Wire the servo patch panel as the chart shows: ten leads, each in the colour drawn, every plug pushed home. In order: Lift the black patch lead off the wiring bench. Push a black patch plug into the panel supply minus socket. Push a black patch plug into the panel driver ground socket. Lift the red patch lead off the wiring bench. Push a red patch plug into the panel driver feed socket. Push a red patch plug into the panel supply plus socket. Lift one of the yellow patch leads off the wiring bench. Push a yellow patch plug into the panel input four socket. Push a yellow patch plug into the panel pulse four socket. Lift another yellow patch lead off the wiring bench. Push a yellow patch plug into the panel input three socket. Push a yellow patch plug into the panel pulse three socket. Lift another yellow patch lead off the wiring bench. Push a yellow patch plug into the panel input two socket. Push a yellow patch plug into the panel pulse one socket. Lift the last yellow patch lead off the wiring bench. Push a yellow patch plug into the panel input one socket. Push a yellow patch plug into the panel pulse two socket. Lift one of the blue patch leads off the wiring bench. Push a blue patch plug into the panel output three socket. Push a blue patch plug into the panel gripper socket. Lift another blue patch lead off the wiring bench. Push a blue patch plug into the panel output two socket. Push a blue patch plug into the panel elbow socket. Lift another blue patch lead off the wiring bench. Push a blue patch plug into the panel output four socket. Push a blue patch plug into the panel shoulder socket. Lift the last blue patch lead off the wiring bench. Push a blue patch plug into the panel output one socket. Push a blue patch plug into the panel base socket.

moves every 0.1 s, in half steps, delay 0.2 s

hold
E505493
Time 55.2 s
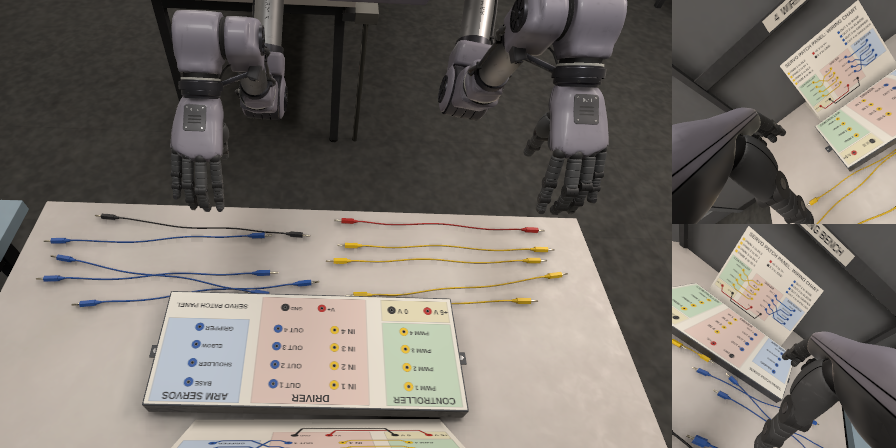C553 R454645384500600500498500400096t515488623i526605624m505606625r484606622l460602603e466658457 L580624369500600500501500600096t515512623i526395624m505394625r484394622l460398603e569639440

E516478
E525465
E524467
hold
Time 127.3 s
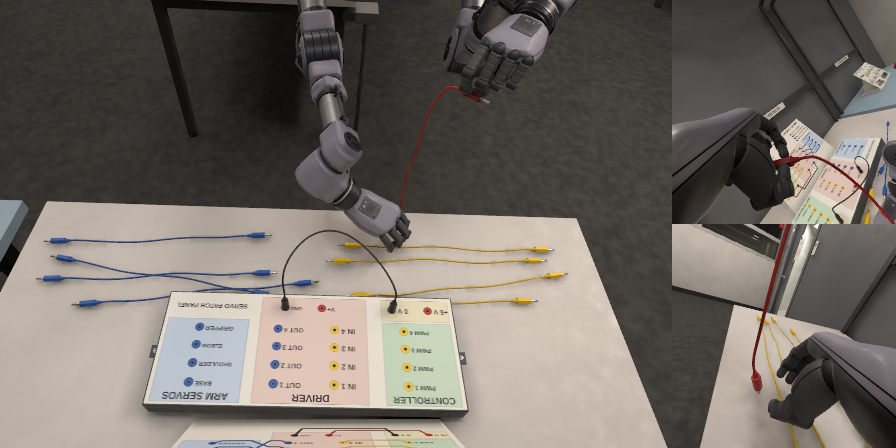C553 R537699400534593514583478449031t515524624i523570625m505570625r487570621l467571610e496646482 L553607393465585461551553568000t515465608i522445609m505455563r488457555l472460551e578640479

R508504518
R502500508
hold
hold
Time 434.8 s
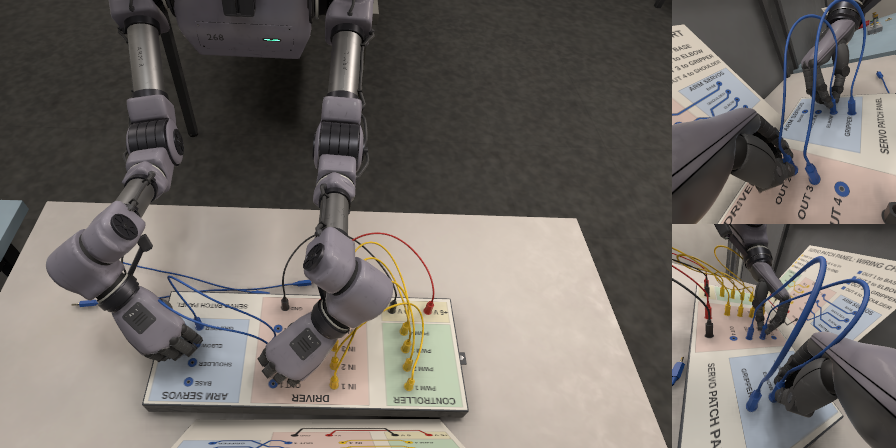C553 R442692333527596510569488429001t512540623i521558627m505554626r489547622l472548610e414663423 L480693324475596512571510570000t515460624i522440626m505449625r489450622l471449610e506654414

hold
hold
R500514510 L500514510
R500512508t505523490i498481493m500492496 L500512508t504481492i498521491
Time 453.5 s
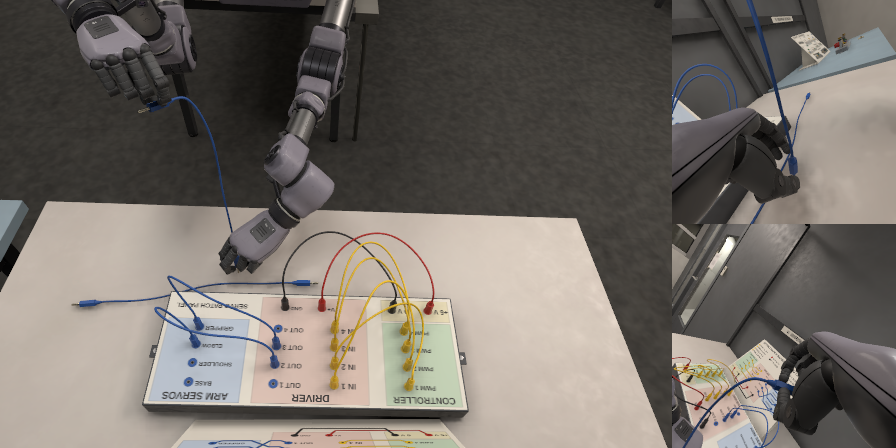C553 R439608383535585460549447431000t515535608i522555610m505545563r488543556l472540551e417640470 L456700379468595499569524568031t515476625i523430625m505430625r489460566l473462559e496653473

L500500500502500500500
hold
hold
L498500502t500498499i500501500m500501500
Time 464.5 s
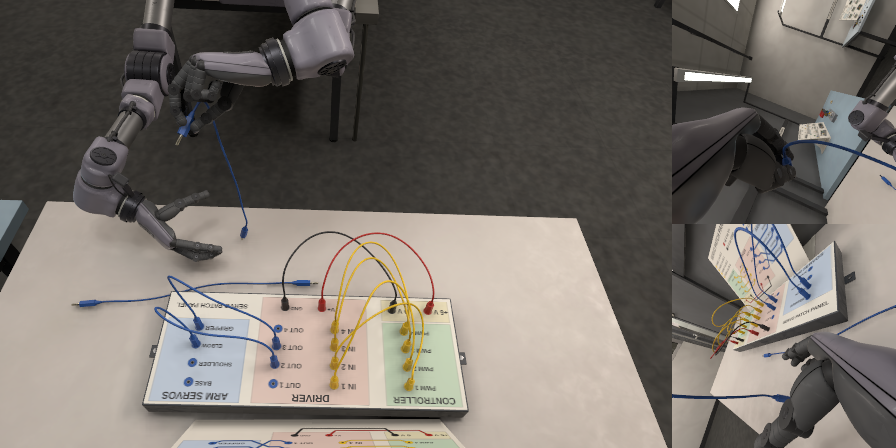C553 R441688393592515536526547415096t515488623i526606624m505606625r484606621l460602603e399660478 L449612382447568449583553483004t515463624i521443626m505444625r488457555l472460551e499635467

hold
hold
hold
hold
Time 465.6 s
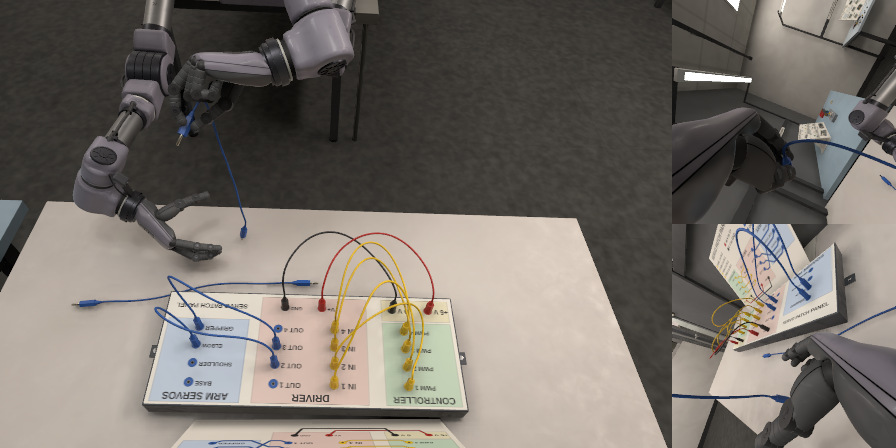C553 R441688393592516536525546415096t515489623i526604625m505606625r484605622l460601604e399661478 L449612382447568449583553483004t515463624i521443626m505444625r488457555l472460551e499635467

R490510500474488514500t500511500i499490500m500490500r501490500l501495502 L500502500
R492510502472486516500t500510500i499489500m500489500r501490500l501494503 L500502500
R492510502472486516500t500510500i499489500m500489500r501489500l502493502
R492510500472484518500t500511500i499489500m500489500r501489500l502491501
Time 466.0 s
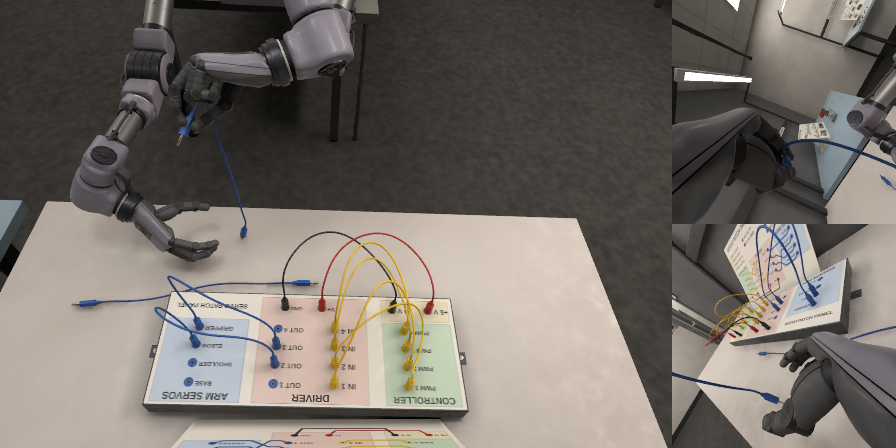C553 R439691393586532539528533410066t515509625i524588626m505592625r485591621l462592608e399660477 L449613382447568449583553483004t515463624i521443626m505444625r488457555l472460551e499635467

R492510498472484518500t500510500i499489500m500489500r501489500l502490501 L500500500
R492510498472484516500i500495500m500489500r501489500l502490500
R492512500474484518500t500502500i500495500m500495500r500495500l502490500
R494510500474484518500t500502500i500497500m500495500r500495500l501496500 L500502500t503477491
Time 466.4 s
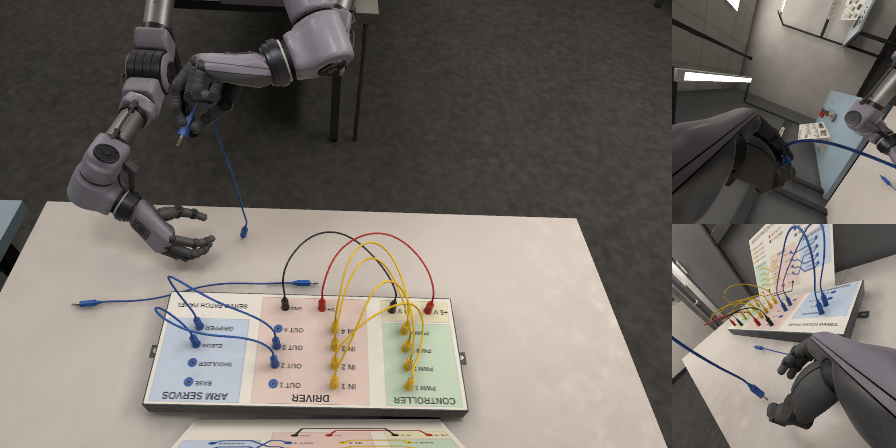C553 R437694393576552540536518408040t515521625i523574626m505577626r487577622l465581610e400658477 L449613382447568449583553483004t515463624i521443626m505444625r488457555l472460551e499635467

R496508498474484518500t500502499i500497499m500499499l501496500
R498508498476484518500t501509498i500494499m500497499r500498500l501497500
R500506498476482520500t500501500i500499500m500499500
R502506496476482520500t500503499i500498500m500498500
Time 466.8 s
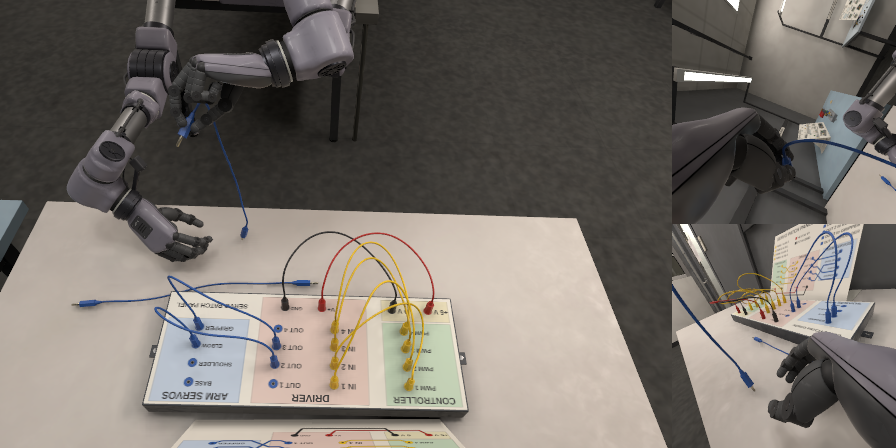C553 R435696393565567537544507410033t515523625i523570625m505572625r487571622l466574610e402658477 L449613382447568449583553483004t515463624i521443625m505444625r488457555l472460551e499636467

R506504494476482520500t499496501i500503501
R508500494478484520500i500502500
R514494494476484522500
R520492494478484524500
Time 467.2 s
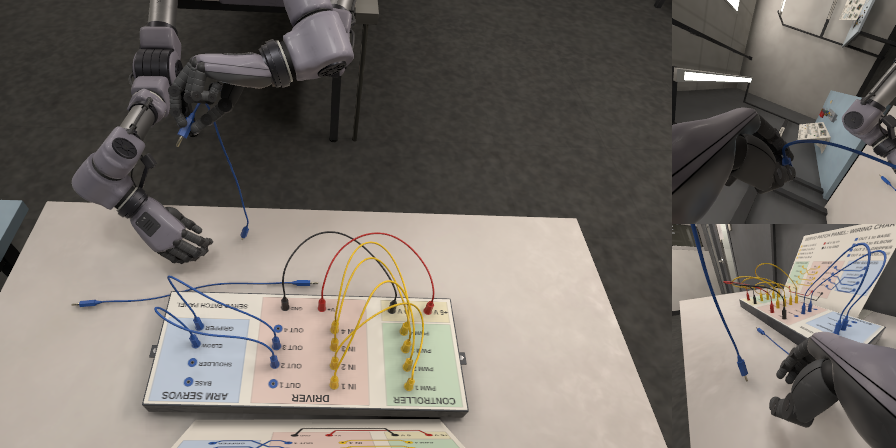C553 R435698392546583530557498418028t515526624i522569625m505570625r487570622l467571610e405658476 L449613382447568449583553483005t515463624i521443625m505444625r488457555l472460551e499636467

R534486494480488524500t500499500
R544480494482492520500
R548494503490500512500
R544512514498504502500
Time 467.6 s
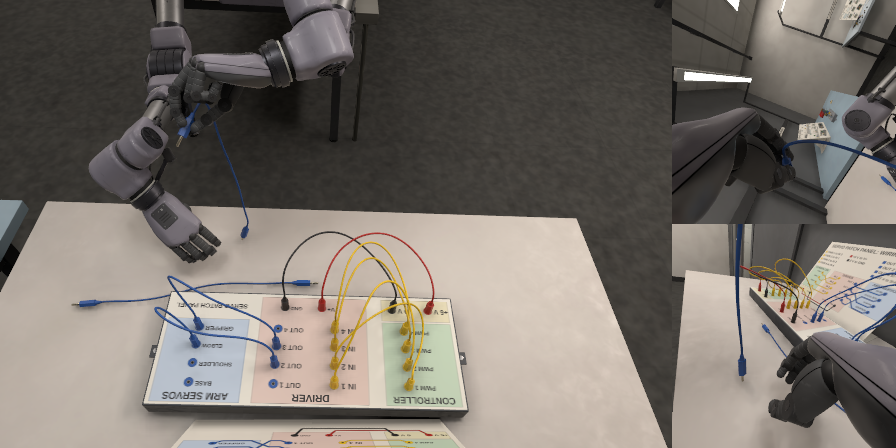C553 R440696390528594519565496424031t515524624i523570625m505570625r487570622l467571610e412658477 L449613382447568449583553483005t515463624i521443625m505444625r488457555l472460551e499636467

R540518520502504498500
R538516522502504498500
R532510520
R528506520
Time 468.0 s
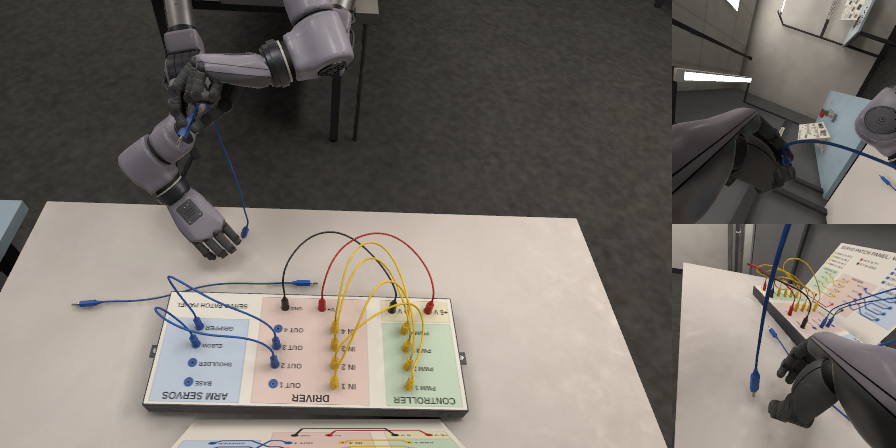C553 R450698392526595517564496423031t515523624i523570625m505570625r487570622l467571610e420662480 L449613382447568449583553483005t515463624i521443625m505444625r488457555l472460551e499636467

R518504516
R510502512
R504500506
hold
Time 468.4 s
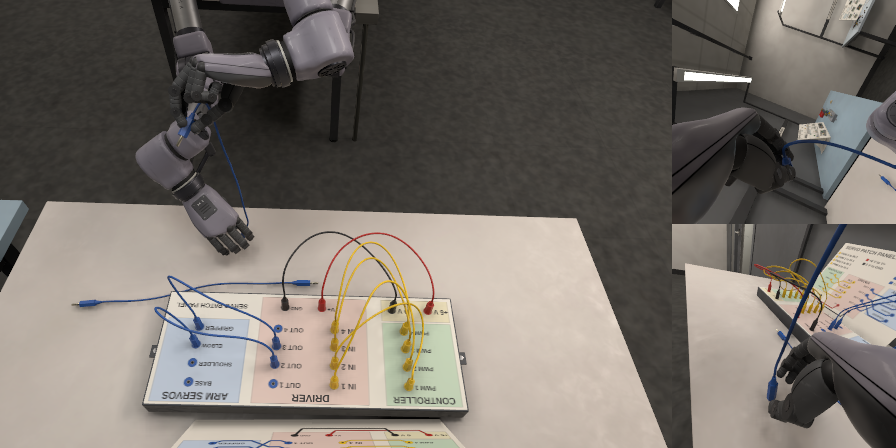C553 R455699396526595517563496423031t515523624i523570625m505570625r487570622l467571610e425666485 L449613382447568449583553483005t515463624i521443625m505444625r488457555l472460551e499636467

hold
hold
R504502504t500501500m500501500r500498500l500498500
R508502508t501506499i500498500m500499500r500495500l501495500
R508502506t500502500i500499500r500499500l500499500
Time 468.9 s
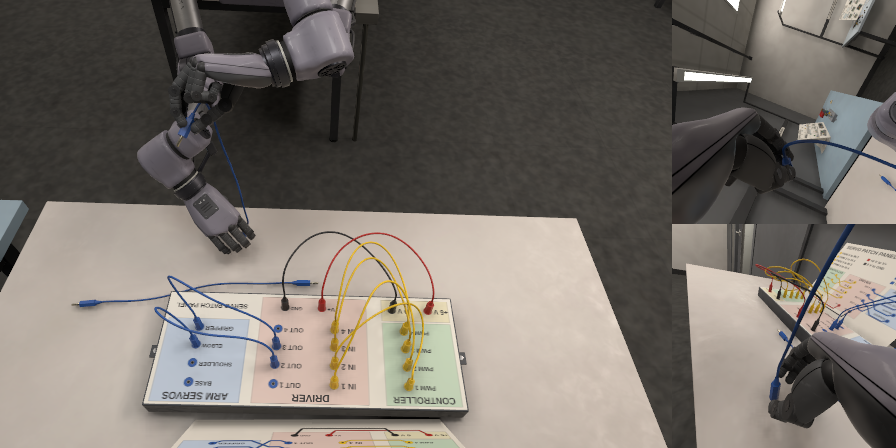C553 R456699397526595517563496423031t515523624i523570625m505570625r487570622l467571610e426666485 L449613382447568449583553483005t515463624i521443625m505444625r488457555l472460551e499636467

Rt500504500i500496500m500496500r500497500l501497500
Rt500503500i500496500m500496500r500495500l501495500
Rt500504500i500496500m500496500r500495500 Lm500513493
Rt500504500i500496500m500496500r500495500l501494500
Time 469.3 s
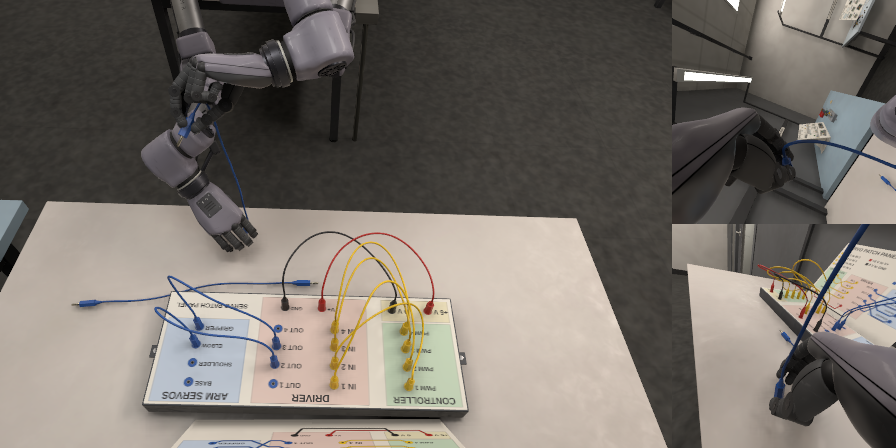C553 R457700398526595517563496423025t515527624i522567625m505567625r487567622l468567610e427667486 L449613382447568449583553483005t515463624i521443625m505444625r488457555l472460551e499636467

Rt500503500i500496500m500496500r500495500l501494500
Rt500504500i500496500m500496500r500495500l501494500
Rt500504500i500496500m500496500r500495500l501494500
Rt500504500i500496500m500496500r500495500l501494500
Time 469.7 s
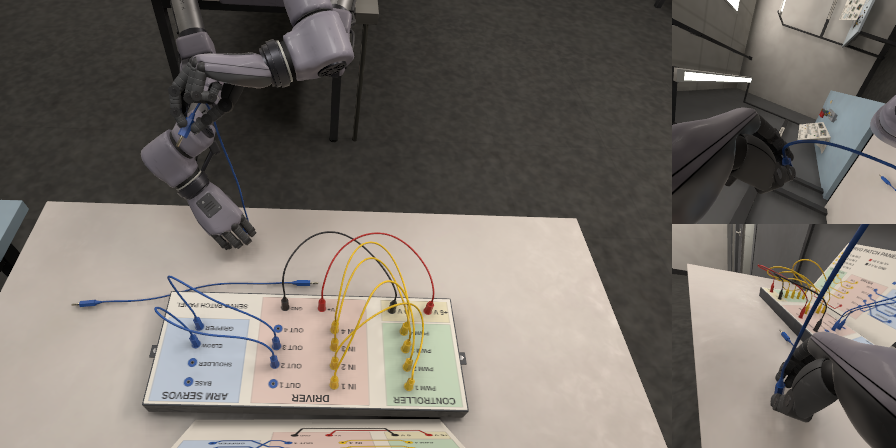C553 R457700398526595517563496423015t515532624i522562625m505562625r488560622l469559610e427667486 L449613382447568449583553483005t515463624i521443625m505444625r488457555l472460551e499636467

Rt500504500i500495500m500496500r500495500
Rt500499500i500500499m500496500r500495500
Ri500501500m500496501
Rm500496500
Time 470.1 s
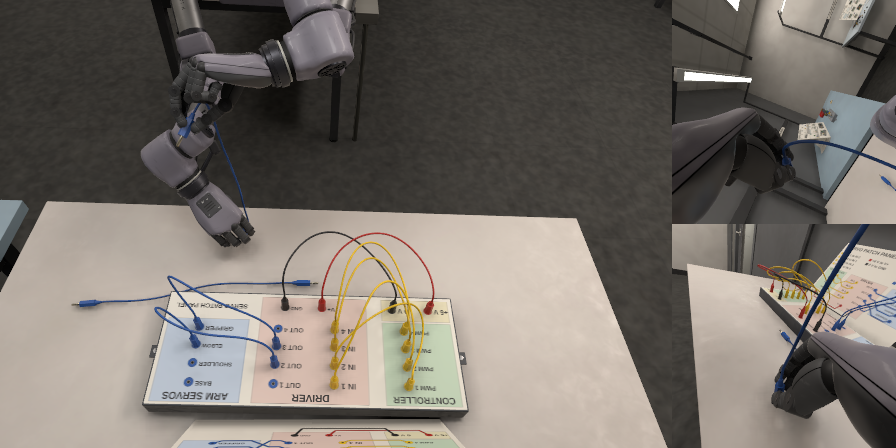C553 R457700398526595517563496423009t515534625i522559626m505557625r489554622l471553610e427667486 L449613382447568449583553483005t515463624i521443625m505444625r488457555l472460551e499636467

Rm500495500
Rt501510497i500495498m500498498r500501500l500501500
Rt501517495i499492497m500498498
Rt501513496i500494498
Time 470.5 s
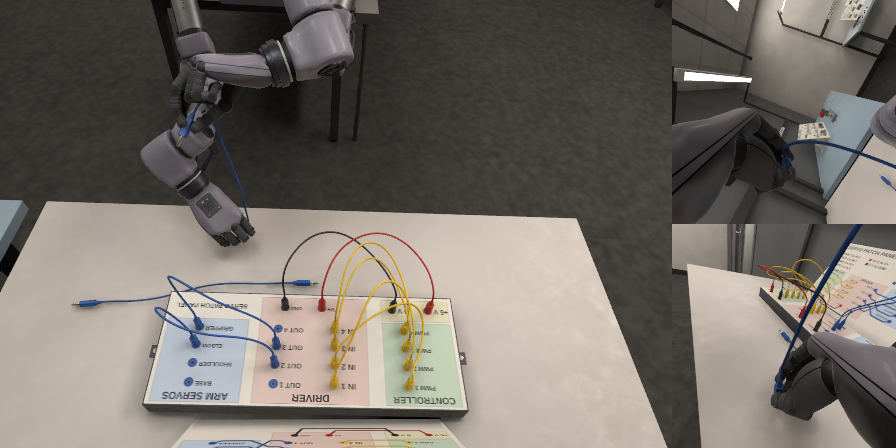C553 R457700398526595517563496423009t515533625i522561626m505553626r489551622l471553610e427667486 L449613382447568449583553483005t515463624i521443625m505444625r488457555l472460551e499636467

R500498500t501513496i499493498m500496498
R502490500t502514495i499491497 L504506500504498498500
R502480502t502516495i499490497m500494498 L510516498508494496500
R502462502502500500500t503516494m500494497 L520528496516490496500
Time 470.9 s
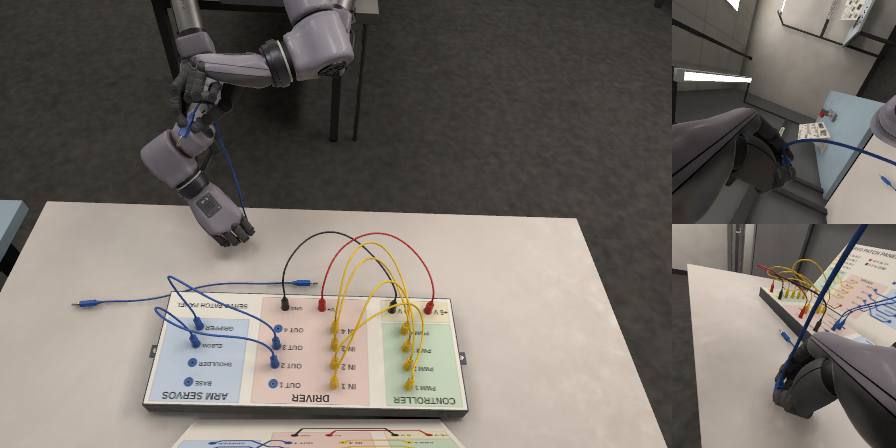C553 R457699398526595517563496423005t514537624i522560625m505554625r489552622l471553610e427667486 L449613382447568449583553483005t515463624i521443625m505444625r488457555l472460551e499636467

R500444500t503516494i499489496r500499500l500499500 L528540496524486494500
R496434494498500502500t503517494i499488496m500493497 L534548496528482492500
R492430490492498502500 L538552498528478492500
R486430486490496500500t503518493 L540550500528476492500
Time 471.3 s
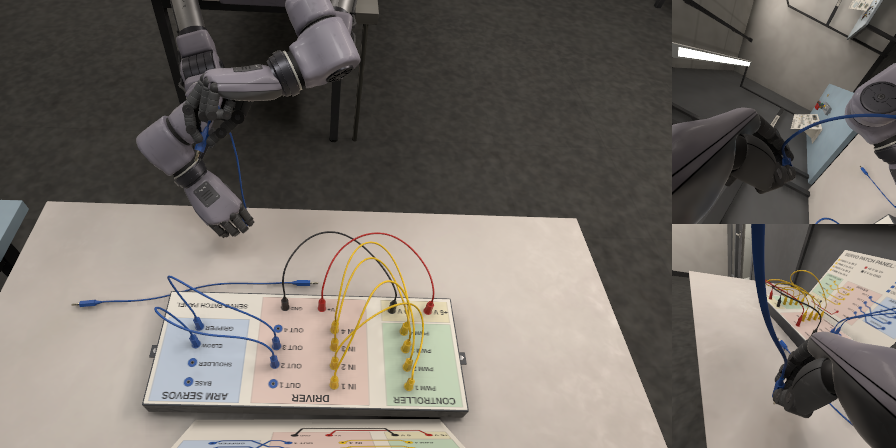C553 R457690398526595517563497423004t515538624i522559625m505554625r489552622l471553610e428665485 L454620382454577455586550498005t515463624i521443625m505444625r488457555l472460551e500637467

R478430482488494500500t503519493 L538548500530476492500
R470428478484494502500i499487495 L538546500528476494500
R464422474482492502500t503520492m500493496 L540548502528476494500
R458422476480490502500 L538544504528476494500
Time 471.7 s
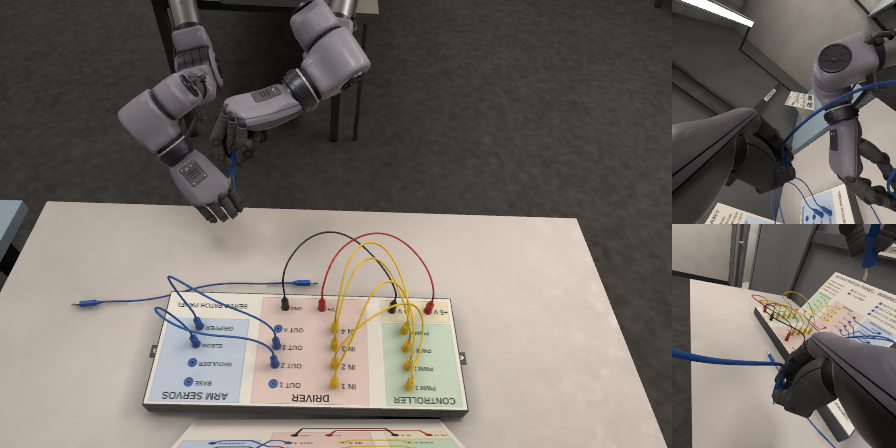C553 R453674394525596510566491425003t515538624i522559626m505553625r489551622l471553610e426660481 L464632382466588467587543524005t515463624i521443625m505444625r488457555l472460551e501642468

R452418475478490502500 L538542506526474494500
R450418475476490504500t503521492i499486495 L536538506524474494500
R454428479478490504500t503521491 L532532506520478496500
R466450484484492502500t503522490i499485494 L522522504514484496500
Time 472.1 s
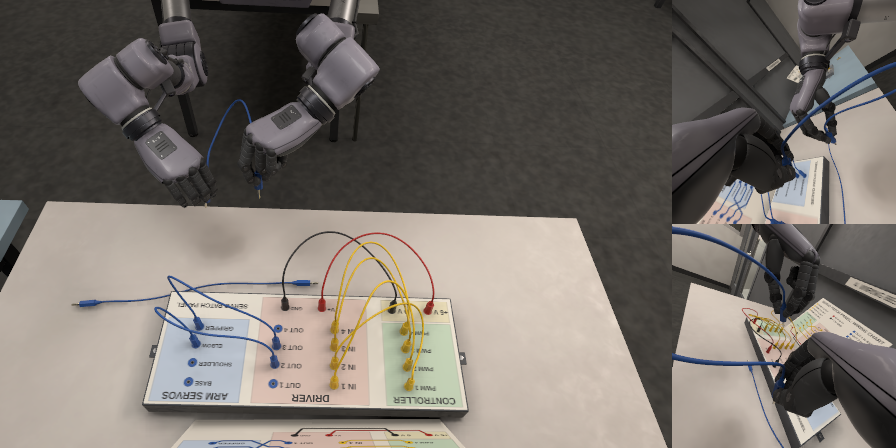C553 R443656388522597496571481433003t515538624i522559625m505553625r489551622l471553610e420653476 L473642383475595480582532549004t515463624i521443625m505444625r488457555l472460551e502647470

R478470490490494502500 L514514502508490496500
R490486496t504522491m500492496 L504504502504496498500
R496496498498500500500 L502502502
hold
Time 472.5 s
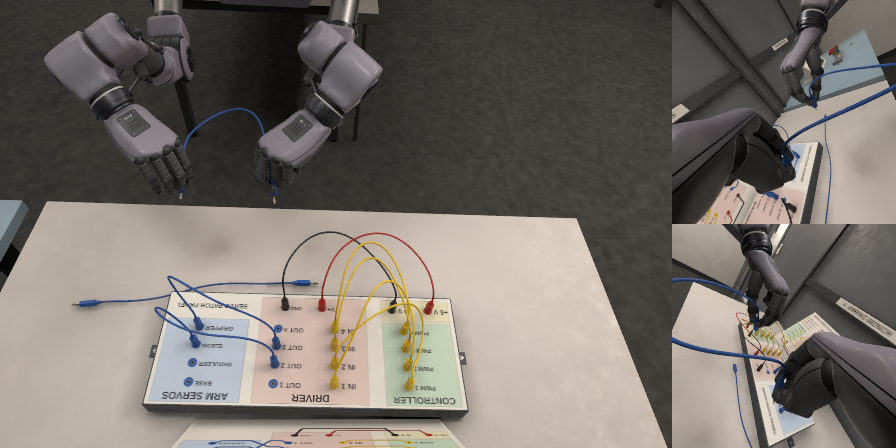C553 R436646385520597486575476439003t514538623i522559625m505553625r489551622l471552610e414648472 L477646384480597486576525560004t515463624i521443625m505444625r488457555l472460551e502649471

L500500500
hold
hold
hold
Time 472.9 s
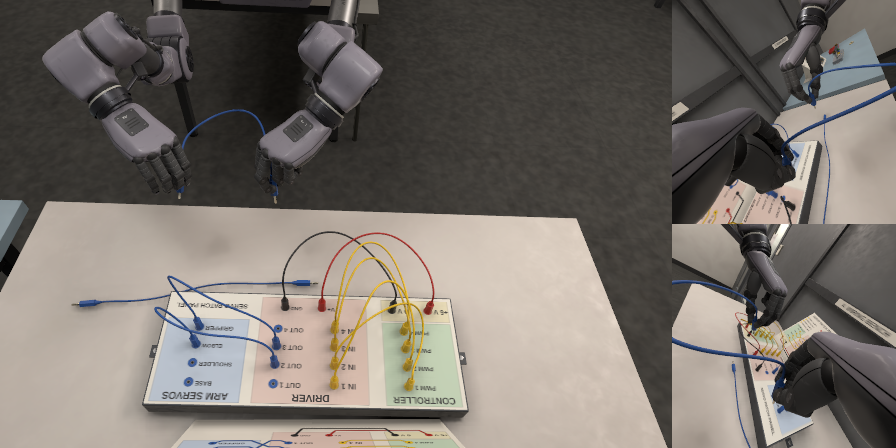C553 R436646385520597486575475439003t515538624i522559625m505553625r489551622l471552610e413648472 L477647384480597487576524560004t515463624i521443625m505444625r488457555l472460551e502649471

B501500500
B507502500
B518507500
B531512500
B542516500
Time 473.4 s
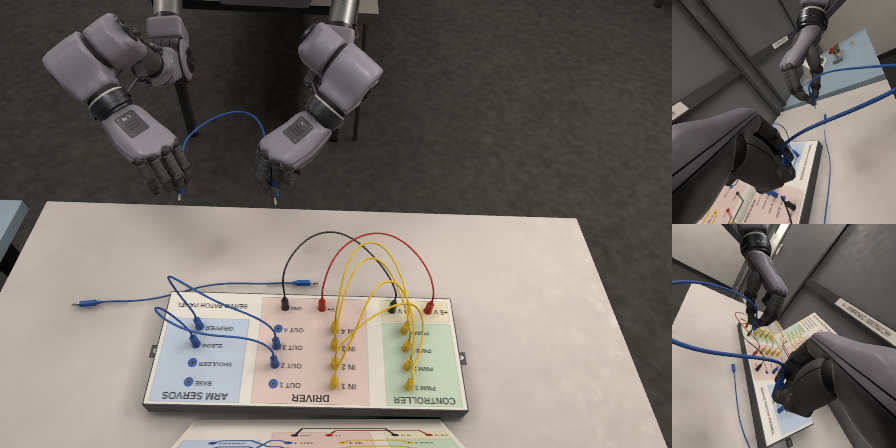C553 R436647383520597486575475439003t515538624i522559625m505553625r489551622l471552610e414648471 L477647383480597487576524560004t515463624i521443625m505444625r488457555l472460551e503649469

B550519501
B555520501
B556521500
B556521500
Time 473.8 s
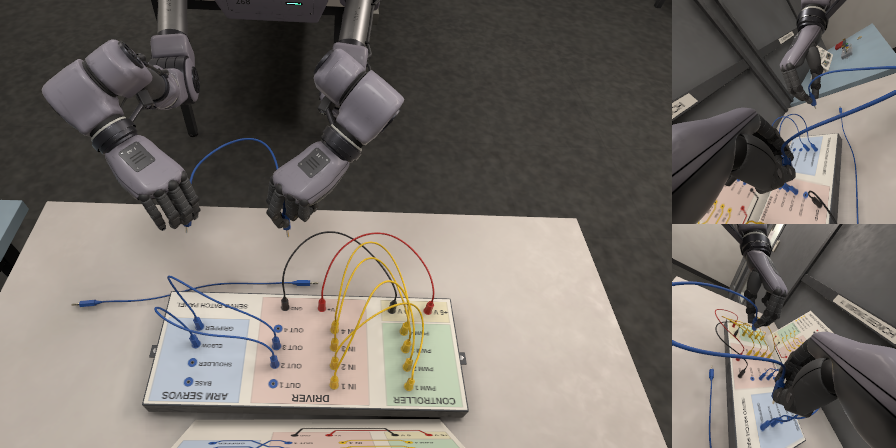C553 R444646363520597486575475439003t515538624i522559625m505553625r489551622l471552610e420648454 L485646363480597486576524560004t515463624i521443625m505444625r488457555l472460551e509649452

B552520500
B545517500
B535513500
B524509501
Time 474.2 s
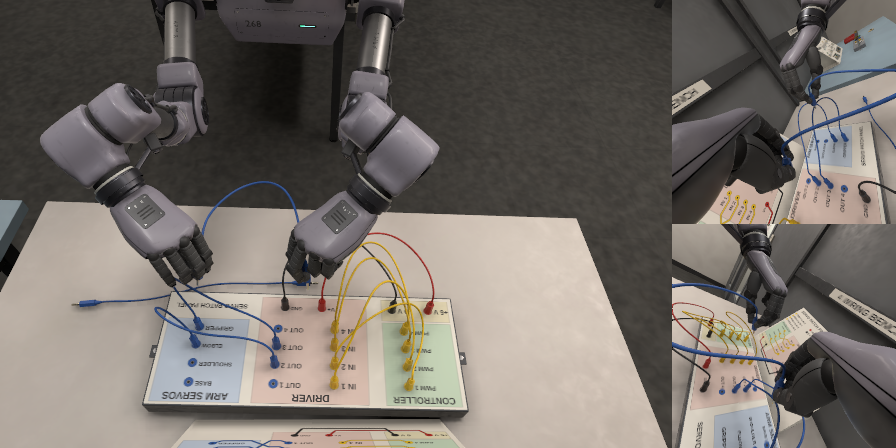C553 R453646339521597486575475439003t515538624i522559625m505553625r489551622l471552610e429648429 L494646338480597486576524560004t515463624i521443625m505444625r488457555l472460551e517649428

R498502506 B512504500
hold
hold
hold
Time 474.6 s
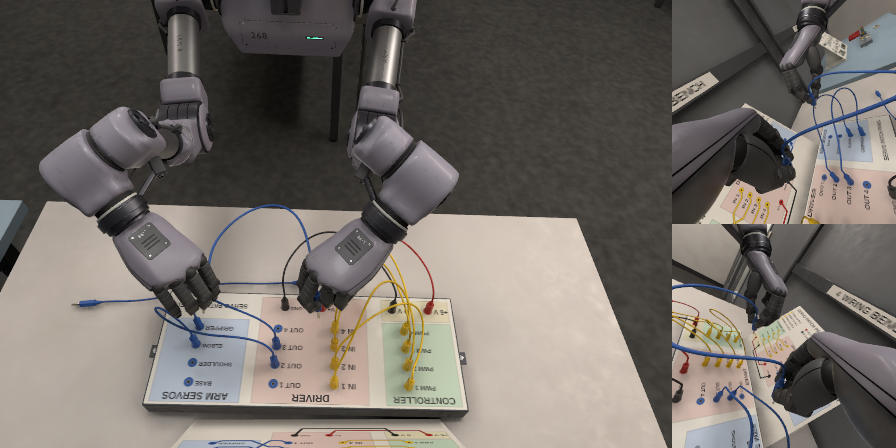C553 R456646330521597486575475439003t515538624i522559625m505553625r489551622l471552610e433648418 L497646329480597486576524560004t515463624i521443625m505444625r488457555l472460551e522649416

hold
hold
hold
hold
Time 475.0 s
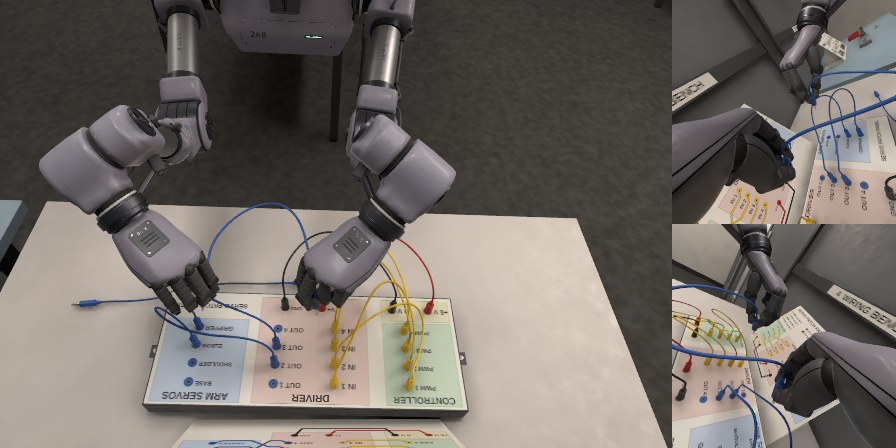C553 R455646331520597486575475439003t515538624i522559625m505553625r489551622l471552610e432648418 L496646330480597486576524560004t515463624i521443625m505444625r488457555l472460551e521649417

hold
R496500492502500500500 L494498500502504500500
R492500482506502498500 L484498504506508498500
R482502470510504494500 L472496508512512498500
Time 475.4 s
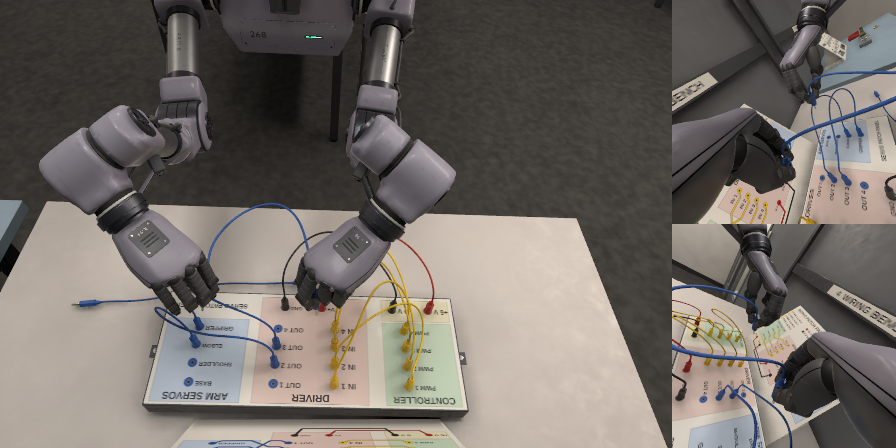C553 R455646331520597486575475439003t515538624i522559625m505553625r489551622l471552610e432648418 L496647330480597487576524560004t515463624i521443625m505444625r488457555l472460551e521649416

R472506462514508492500 L460498512518518496500
R462512460516510490500 L454502518520522496500
R458516462518512488500 L452508524522524496500
R456520470516514488500 L454516528522526494500
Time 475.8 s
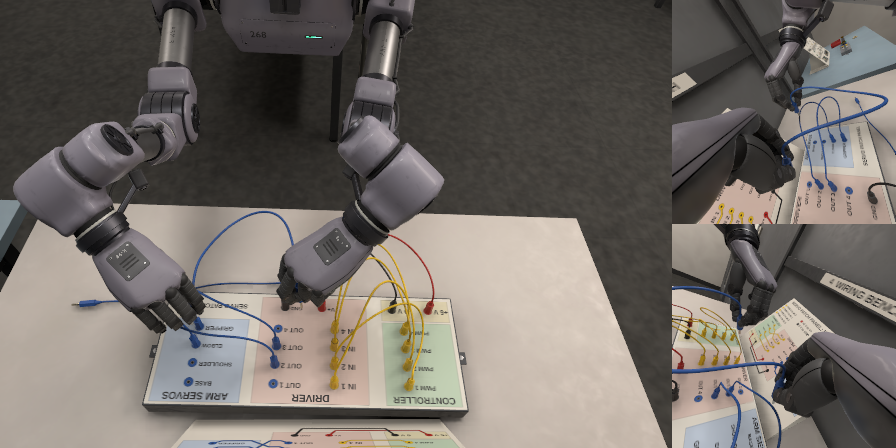C553 R451648324525597494572478434003t515538624i522559625m505553625r489551622l471552610e428640415 L489646333481598499583516553004t515463624i521443625m505444625r488457555l472460551e519643415

R460524476512514488500t505521492i499484494 L458524530522526494500
R478544484506510490500 L468536524516522496500
R494564492498506496500 L482548516508516498500
R502582502498502500500 L494570508504508498500
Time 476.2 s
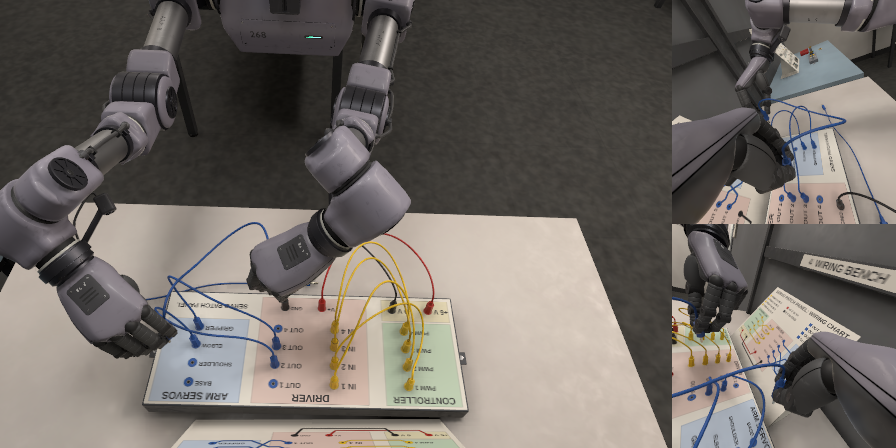C553 R443652319533595502564479426003t515538624i522559625m505553625r489551622l471552610e421628412 L481650339487598516592506539004t515463624i521443625m505444625r488457555l472460551e515633413

R500588512 L500590504
R498588518502500500500 L500596500498498500500
R498584522 L498592498
R500568520t502525489i499485494m500494497r500498500l500498500 L500578498
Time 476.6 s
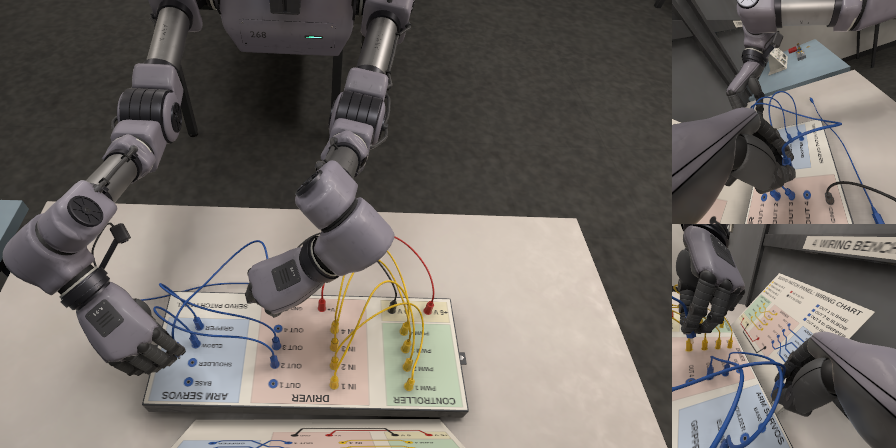C553 R442671319534594501562478425003t516538624i522559626m505552625r489551622l471552610e420638414 L479667342489597521594503533004t515463624i521443625m505444625r488457555l472460551e513637414

R500548516 L500562500
R500532512 L500544500
R500522510 L500528500t503474489m500511494
R500514506 L502520500
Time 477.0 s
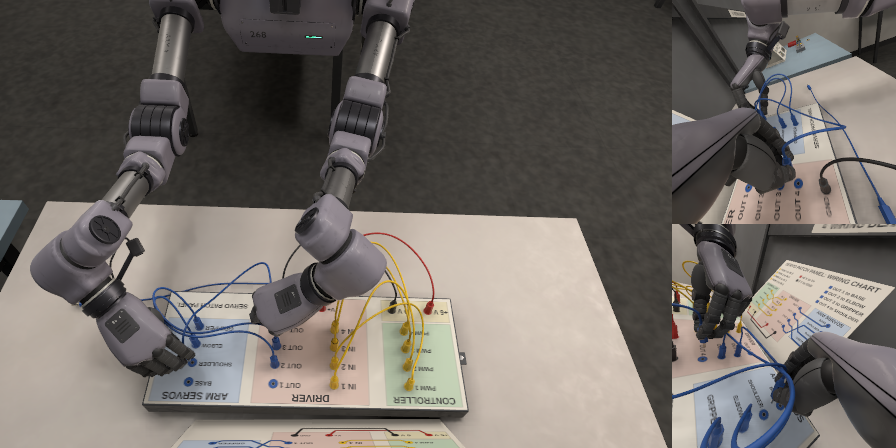C553 R442684323534594501562479424002t514539624i522559626m505552625r489550622l471551610e420650418 L479683342489597521594503533004t515463624i521443625m505444625r488457555l472460551e513644416

R502508504 L500512500
L500504498
R500502500
hold
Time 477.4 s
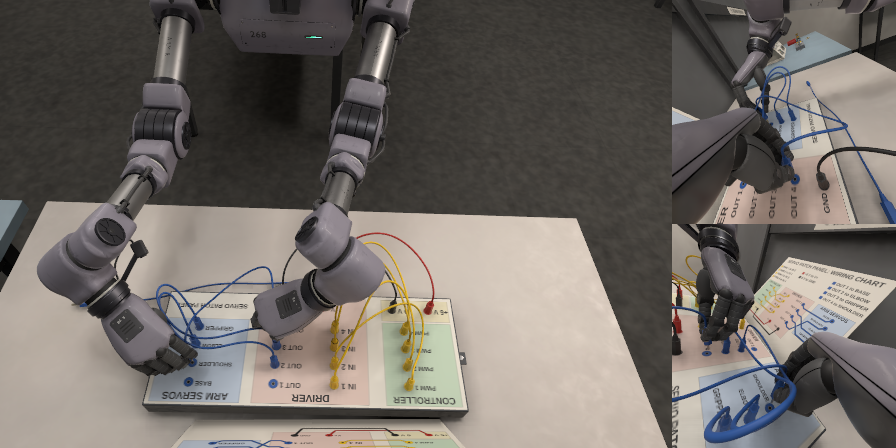C553 R442687325534594501562479424002t514539624i522559626m505553625r489549622l471551610e420654420 L479687342489597520594503533004t513463624i521443625m505444625r488457555l472460551e514645417

hold
hold
hold
hold
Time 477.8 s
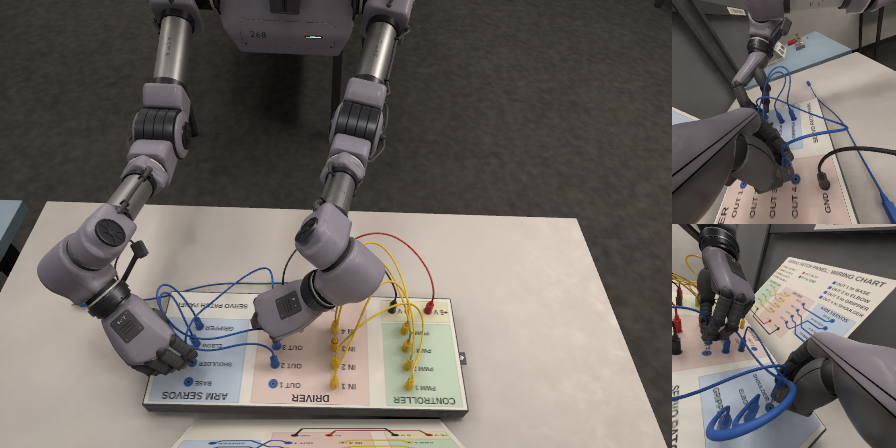C553 R442687325534594502562479424002t514539624i522559626m505553625r489549622l471551610e420654420 L479687341489597520594503533004t513462624i521443625m505443625r488457555l472460551e514645417

L500500502
R500500502
L498500502
hold
L500500500
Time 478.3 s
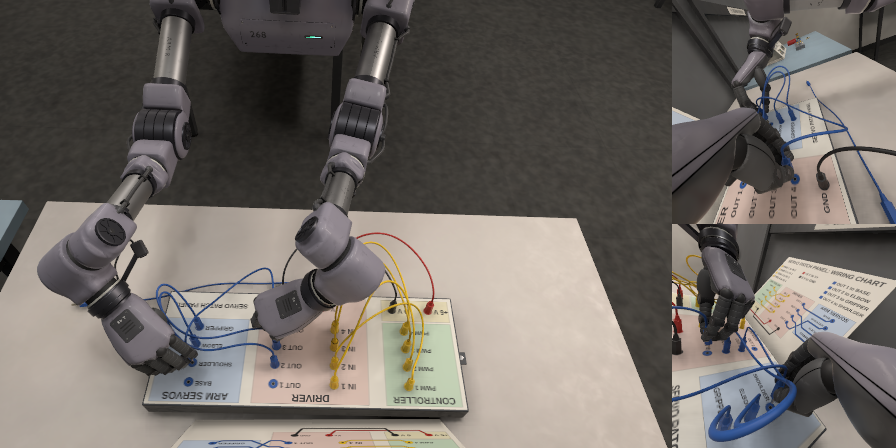C553 R442687325534594502562479424002t514539624i522559626m505553625r489549622l471551610e420654420 L479687342489597520594504533004t513462624i521443625m505443625r488457555l472460551e514646417

hold
R498500500 L502502500500500498500
R496504500 L502504502498500496500
R496508498498500500500 L500506504498500496500
R498508500 L500508502498500496500
